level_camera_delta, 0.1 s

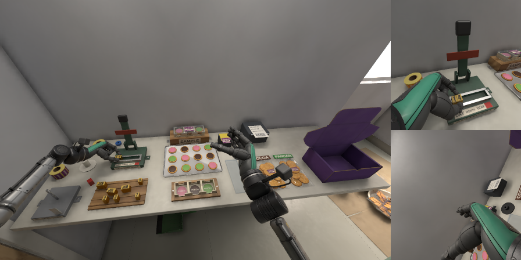R 95 320 358, -76 -17 63, 63 9 77, 96, tips 15 -12 123, 21 106 124, 4 106 125, -13 107 122, -28 104 102. L -366 542 466, 59 80 10, 15 1 -99, 10, tips 15 -29 124, 15 -64 125, 7 -45 64, -10 -42 56, -22 -41 51. Base. Camera 594, 0 63 78, 100 -1 0

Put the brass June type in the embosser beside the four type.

R500500500 L503481492500500500501t500501500i500499500m500500504r500501506l501502505 B500500500
